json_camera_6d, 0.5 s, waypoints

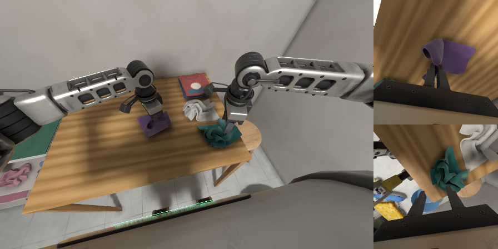R 143 -3 455, 0 57 82, 12 -81 57, 51. L -136 -25 530, -2 56 83, -57 -68 46, 7. Base. Head -12 55. Camera 541, 0 -57 -82
{"right": {"position": [0.143, -0.003, 0.455], "rotation": [-0.992, -0.101, 0.073, 0.125, -0.815, 0.567], "gripper": 0.051}, "left": {"position": [-0.136, -0.025, 0.530], "rotation": [-0.823, 0.461, -0.332, -0.568, -0.685, 0.456], "gripper": 0.007}, "base": [0.000, 0.000, 0.000], "head": [-0.209, 0.960]}

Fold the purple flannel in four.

{"right": {"position": [0.143, -0.003, 0.455], "rotation": [-0.992, -0.101, 0.073, 0.125, -0.815, 0.567], "gripper": 0.051}, "left": {"position": [-0.161, -0.045, 0.557], "rotation": [-0.835, 0.448, -0.320, -0.551, -0.665, 0.505], "gripper": 0.006}, "base": [0.000, 0.000, 0.000], "head": [-0.208, 0.959]}
